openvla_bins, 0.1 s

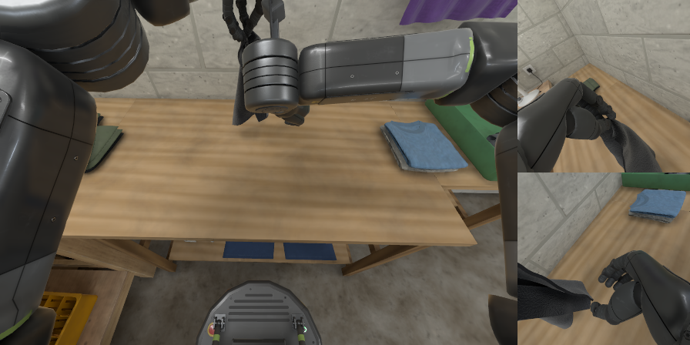R 39 -164 455, -37 -13 92, 93 -8 36, 34, tips 15 22 125, 21 71 126, 4 71 125, -13 72 122, -28 74 109. L -28 -300 394, -16 27 95, 91 41 4, 0, tips 13 -41 125, 26 -49 125, 3 -52 127, -13 -47 122, -28 -49 109. Base. Head 0 46. Camera 1267, 0 -58 -81

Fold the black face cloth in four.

126 128 132 128 128 128 90 128 128 128 128 128 128 128 128 128 128 128 128 128 128 128 128 128 128 128 128 128 0 128 128 128 128 128 128 128 128 128 128 128 128 128 128 128 128 128 128 128 128
